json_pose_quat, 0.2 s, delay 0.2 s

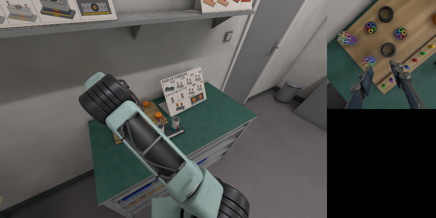R 579 376 150, 19 -1 -98, -4 -100 0, 44. Base. Camera 2 130 736, 72 -5 -69, -7 -100 0
{"arm": {"position": [0.579, 0.376, 0.150], "rotation": [0.001, 0.995, -0.019, 0.096], "gripper": 0.044}, "base": [0.000, 0.000, 0.000]}

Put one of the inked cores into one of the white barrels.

{"arm": {"position": [0.592, 0.420, 0.137], "rotation": [0.010, 0.983, -0.158, 0.087]}}
